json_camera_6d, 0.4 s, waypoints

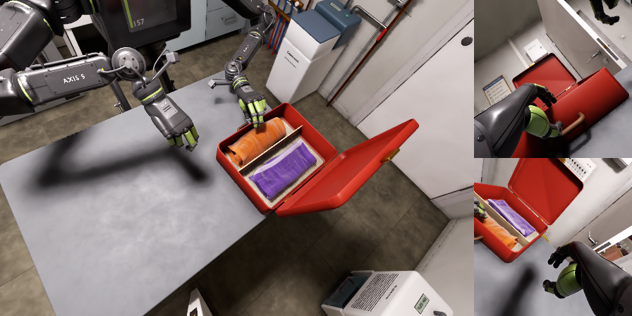R -146 -50 641, -2 54 84, 78 54 -33, 32, tips 14 23 125, 24 70 126, 6 71 125, -10 40 66, -22 39 59. L 58 -122 831, 23 94 25, -37 -15 91, 41, tips 16 -24 124, 23 -80 125, 6 -79 125, -10 -41 66, -22 -39 59. Base. Camera 737, 16 -44 -88
{"right": {"position": [-0.146, -0.050, 0.641], "rotation": [0.630, -0.646, 0.431, 0.776, 0.539, -0.326], "gripper": 0.032, "thumb": [0.014, 0.023, 0.125], "index": [0.024, 0.070, 0.126], "middle": [0.006, 0.071, 0.125], "ring": [-0.010, 0.040, 0.066], "little": [-0.022, 0.039, 0.059]}, "left": {"position": [0.058, -0.122, 0.831], "rotation": [-0.897, 0.308, -0.317, -0.375, -0.152, 0.915], "gripper": 0.041, "thumb": [0.016, -0.024, 0.124], "index": [0.023, -0.080, 0.125], "middle": [0.006, -0.079, 0.125], "ring": [-0.010, -0.041, 0.066], "little": [-0.022, -0.039, 0.059]}, "base": [0.000, 0.000, 0.000]}

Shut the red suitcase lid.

{"right": {"position": [-0.145, -0.049, 0.641], "rotation": [0.630, -0.646, 0.431, 0.776, 0.541, -0.323], "gripper": 0.033, "thumb": [0.014, 0.023, 0.125], "index": [0.024, 0.071, 0.126], "middle": [0.006, 0.071, 0.125], "ring": [-0.010, 0.040, 0.066], "little": [-0.021, 0.039, 0.058]}, "left": {"position": [0.056, -0.111, 0.848], "rotation": [-0.895, 0.310, -0.322, -0.378, -0.143, 0.915], "gripper": 0.063, "thumb": [0.022, -0.002, 0.121], "index": [0.024, -0.080, 0.125], "middle": [0.006, -0.079, 0.125], "ring": [-0.010, -0.041, 0.066], "little": [-0.022, -0.040, 0.059]}, "base": [0.000, 0.000, 0.000]}
